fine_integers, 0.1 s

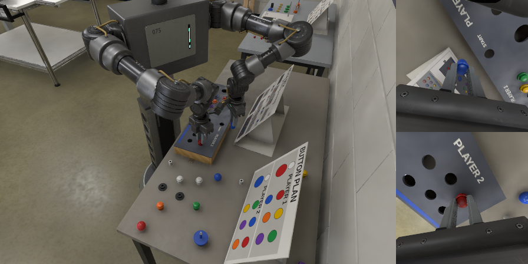R 327 4 84, 0 0 -100, 98 18 0, 20. L 342 180 116, 0 0 -100, -97 25 0, 20. Base. Camera 975 -429 907, -60 38 -70, 55 83 -1
32743,423,8393,-20108,-24123,-7,2029,34216,18008,11624,-19238,24785,34,2041,0,0,0

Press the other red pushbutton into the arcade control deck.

32716,408,7229,-20115,-24118,-24,0,34220,17992,11629,-19237,24785,34,28,0,0,0
